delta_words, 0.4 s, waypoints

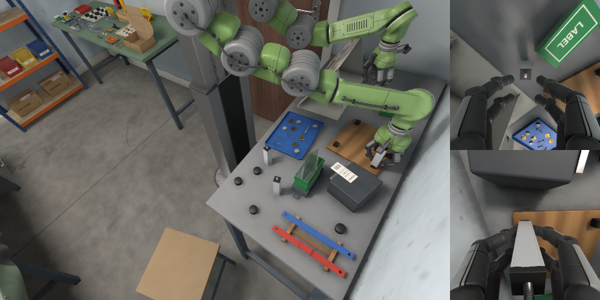R 415 759 481, -1 100 2, -67 -2 74, 14, tips 18 -14 145, 18 16 145, -18 4 141, -18 -4 141. L 484 687 792, -1 100 0, 12 0 -99, 36, tips 18 26 146, 18 -26 146, -18 -26 146, -18 26 146. Base. Camera 817, -14 78 61, 98 18 0

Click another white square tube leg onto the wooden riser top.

R right 1 down 11 tipaway 0 close 14t500539472i500446452m500459463r500541463 L left 1 down 37 near 2 cw 1 open 1t500499499i500500500m500500500r500500500 B500500500
